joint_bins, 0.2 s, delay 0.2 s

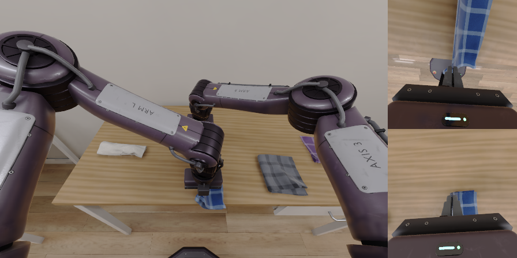R joints 100 7 -115 68 -61 -2 -27, 648 -29 927, 37 0 -93, 0 -100 0, 3. L joints 114 4 -115 114 -60 13 19, 342 -28 927, 0 0 -100, 1 -100 0, 2. Torso joints 731. Base. Head 0 45. Camera 138 -1 1444, 70 0 -71, 0 -100 0

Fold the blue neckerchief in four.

113 104 124 97 132 129 126 9 119 142 111 135 136 110 115 8 128 128 128 128 128 128
